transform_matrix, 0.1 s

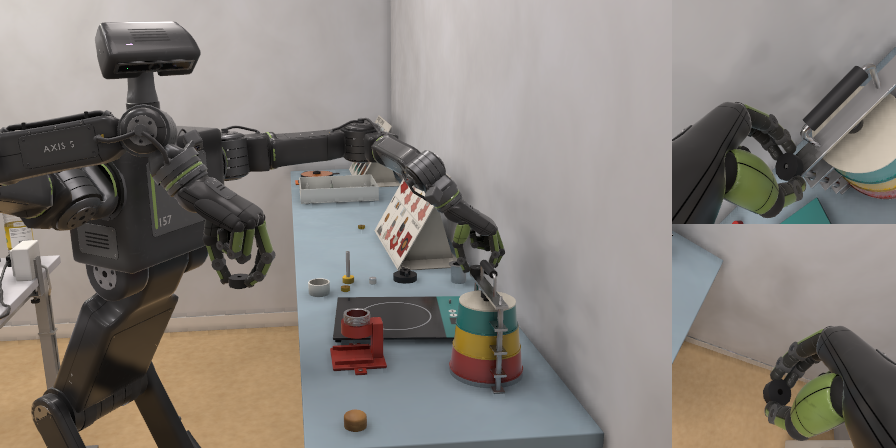R 488 -300 350, 1 -1 -100, 94 35 1, 21, tips 15 27 124, 24 63 126, 6 64 125, -11 43 56, -22 42 51. L 592 322 193, 0 1 -100, -92 -38 0, 26, tips 19 -27 123, 24 -67 125, 5 -70 125, -9 -40 63, -21 -39 56. Base. Camera 1085 -1016 664, -51 82 -26, 85 52 -3
right matrix: -0.351 0.936 0.013 0.488 0.936 0.351 -0.005 -0.300 -0.010 0.010 -1.000 0.350; gripper: 0.021; thumb: 0.015 0.027 0.124; index: 0.024 0.063 0.126; middle: 0.006 0.064 0.125; ring: -0.011 0.043 0.056; little: -0.022 0.042 0.051
left matrix: 0.381 -0.925 -0.004 0.592 -0.925 -0.381 0.011 0.322 -0.012 -0.001 -1.000 0.193; gripper: 0.026; thumb: 0.019 -0.027 0.123; index: 0.024 -0.067 0.125; middle: 0.005 -0.070 0.125; ring: -0.009 -0.040 0.063; little: -0.021 -0.039 0.056
base: 0.000 0.000 0.000

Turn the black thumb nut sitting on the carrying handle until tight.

right matrix: -0.351 0.936 0.013 0.489 0.936 0.351 -0.004 -0.300 -0.008 0.011 -1.000 0.350; gripper: 0.006; thumb: 0.018 0.053 0.116; index: 0.022 0.050 0.121; middle: 0.006 0.052 0.120; ring: -0.010 0.042 0.056; little: -0.022 0.041 0.051
left matrix: 0.777 -0.629 -0.007 0.595 -0.629 -0.777 0.007 0.322 -0.009 -0.001 -1.000 0.193; thumb: 0.016 -0.028 0.124; index: 0.024 -0.068 0.125; middle: 0.006 -0.067 0.125; ring: -0.010 -0.040 0.064; little: -0.021 -0.039 0.058
base: 0.000 0.000 -0.001
